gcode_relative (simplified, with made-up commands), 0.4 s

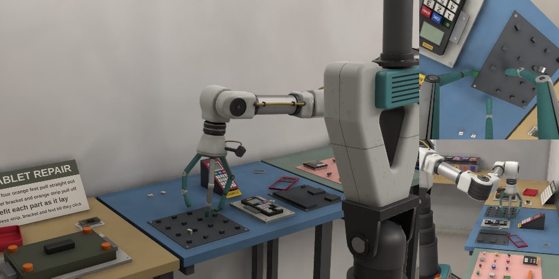R 530 36 17, 1 14 -99, 7 99 14, 85, tips 0 -49 200, 43 25 199, -42 24 199. Base. Camera -651 942 608, 76 -59 -26, -62 -79 -1

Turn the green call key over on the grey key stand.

G91 G1 X0.4 Y4.3 Z6.1 A0.0 B0.0 C0.0 S85.2
